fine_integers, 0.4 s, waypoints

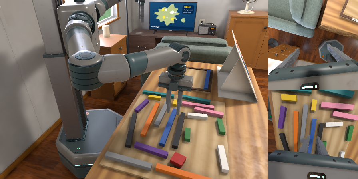R 478 -531 79, 0 0 -100, 90 -45 0, 30. L 433 359 294, 0 0 -100, 0 -100 0, 128. Base. Camera 275 -1203 595, 5 86 -51, 100 -7 -3
47779,-53124,7936,26676,16518,25,3022,43282,35913,29395,-31408,-14,26,12800,0,0,0

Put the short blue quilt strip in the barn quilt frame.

46205,-55069,7668,26675,16518,-43,3022,43304,35927,29379,-31406,-13,15,12800,6,0,0
